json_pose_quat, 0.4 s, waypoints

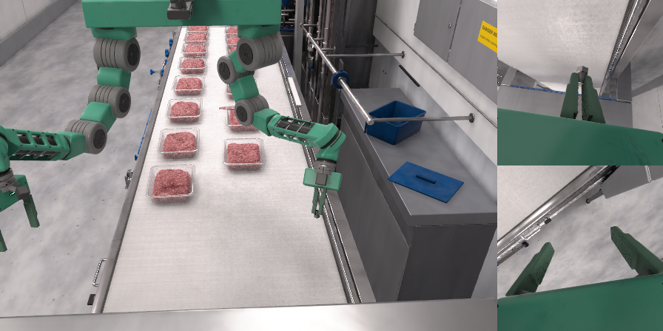R 601 -405 1244, 18 9 -98, 94 -32 14, 104. L 410 387 1118, 58 -21 -78, 34 94 0, 8. Base. Camera 1502 134 2000, -84 4 -54, 5 100 0
{"right": {"position": [0.601, -0.405, 1.244], "rotation": [0.015, 0.807, 0.581, 0.102], "gripper": 0.104}, "left": {"position": [0.410, 0.387, 1.118], "rotation": [0.323, 0.163, 0.930, -0.059], "gripper": 0.008}, "base": [0.000, 0.000, 0.000]}

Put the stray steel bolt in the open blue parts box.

{"left": {"position": [0.351, 0.527, 1.160], "rotation": [0.326, 0.053, 0.944, -0.018], "gripper": 0.000}}
